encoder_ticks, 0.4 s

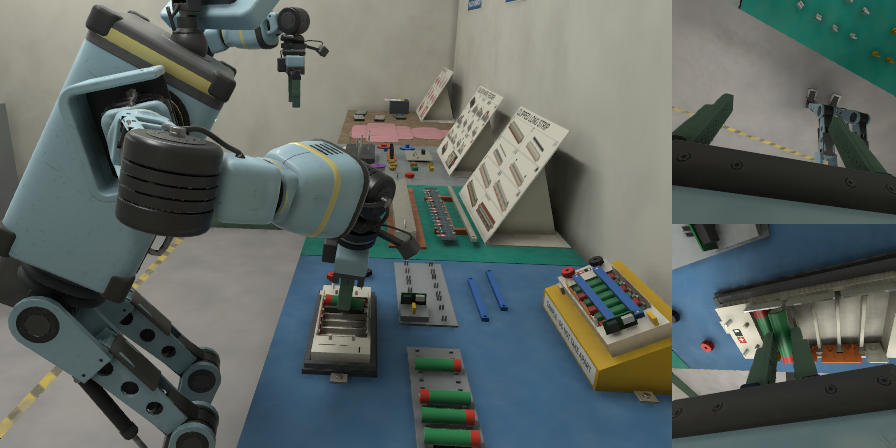R joints 131 82 -114 125 100 -70 53, 375 -333 847, -5 30 -95, -25 -93 -27, 17. L joints 34 106 16 115 114 -101 29, 365 446 1071, 0 0 -100, 0 -100 0, 110. Torso joints 375. Base. Camera 220 -1155 1257, 16 93 -32, 99 -16 2
3541,2979,746,3465,3183,1256,2647,17,2434,3260,2230,3360,3346,901,2381,110,375,0,0,2048

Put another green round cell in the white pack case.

3528,2988,743,3484,3139,1284,2658,11,2435,3259,2230,3360,3346,900,2382,110,375,0,0,2048
